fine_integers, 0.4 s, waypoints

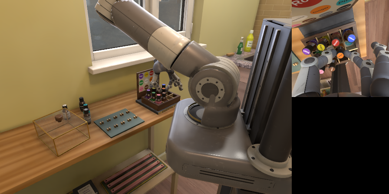R 274 -470 92, -5 -3 -100, -81 -58 5, 19, tips 0 -23 175, 30 95 176, 0 20 177, -30 95 176. Base. Camera 117 515 543, 23 -86 -45, -97 -25 -1
27415,-46962,9235,27557,-14149,-453,1912,0,-2282,17510,3034,9514,17589,0,1960,17730,-3034,9486,17643,0,0,0

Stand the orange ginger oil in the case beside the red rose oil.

27497,-46896,10601,27558,-14150,-462,4590,0,-3742,17518,3034,11213,16689,0,3503,17740,-3034,11186,16693,-4,0,3
